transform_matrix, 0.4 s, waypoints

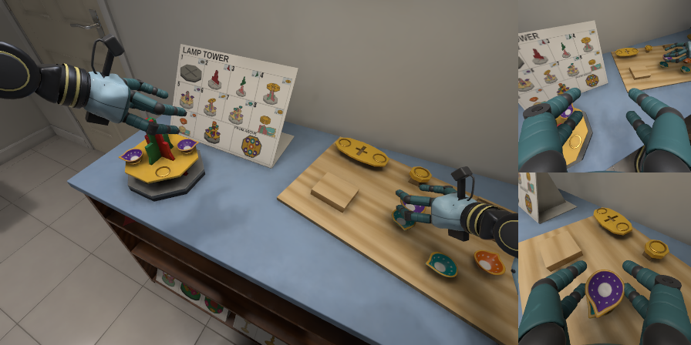R 522 -338 894, 78 25 -57, 31 -95 0, 47, tips 19 -31 131, 19 32 131, -19 32 131, -19 -32 131. L 547 205 1095, 53 -62 -57, -76 -64 -1, 64, tips 19 40 131, 19 -40 131, -19 -40 131, -19 40 131. Base. Head 3 45. Camera 134 4 1352, 70 4 -71, 5 -100 0
right matrix: 0.547 0.307 0.779 0.522 0.177 -0.952 0.251 -0.338 0.818 0.001 -0.575 0.894; gripper: 0.047; thumb: 0.019 -0.031 0.131; index: 0.019 0.032 0.131; middle: -0.019 0.032 0.131; ring: -0.019 -0.032 0.131
left matrix: 0.366 -0.764 0.531 0.547 -0.442 -0.645 -0.624 0.205 0.819 -0.006 -0.574 1.095; gripper: 0.064; thumb: 0.019 0.040 0.131; index: 0.019 -0.040 0.131; middle: -0.019 -0.040 0.131; ring: -0.019 0.040 0.131
base: 0.000 0.000 0.000
head: 0.053 0.786

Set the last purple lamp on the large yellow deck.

right matrix: 0.546 0.307 0.779 0.522 0.178 -0.952 0.250 -0.338 0.819 0.002 -0.575 0.895; middle: -0.019 0.029 0.131; ring: -0.019 -0.029 0.130
left matrix: 0.366 -0.764 0.531 0.546 -0.442 -0.645 -0.624 0.205 0.819 -0.006 -0.574 1.095; gripper: 0.063
base: -0.001 0.001 0.032
